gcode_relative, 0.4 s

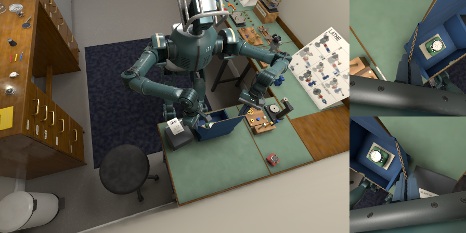R 545 -101 152, 21 27 -94, 77 -64 -1, 2. L 523 140 154, 36 -29 -88, -62 -78 1, 2. Base. Camera 834 -306 897, -43 13 -89, 18 98 6

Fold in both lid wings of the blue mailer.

T1 G91 G1 X-10.3 Y12.0 Z-0.9 A-3.1 B2.5 C-16.0 S0.0
T2 G91 G1 X-7.8 Y-13.2 Z0.1 A0.5 B-0.4 C16.2 S0.0
